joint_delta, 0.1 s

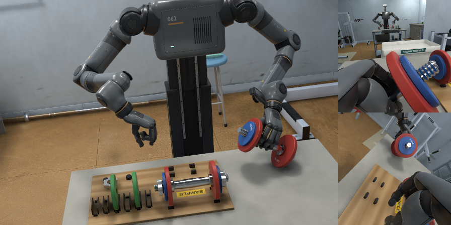R joints 2 48 -9 122 76 -80 -51, 457 -226 1004, 7 -2 -100, 15 99 -1, 8, tips 17 29 124, 25 63 125, 6 44 74, -13 40 66. L joints -16 51 -31 120 1 -22 79, 468 175 947, 22 -56 -80, -98 -14 -16, 7, tips 15 -34 122, 24 -57 124, 6 -57 123, -14 -64 121. Torso joints 798. Base. Camera 1741 -213 1775, -89 5 -46, 11 99 -9

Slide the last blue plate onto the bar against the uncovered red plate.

R505518531405573461407501t500500500i500501501m500500500r500500500 L487523518502543544507493t506475490i498517493m500505497r500502500 T501 B500500500
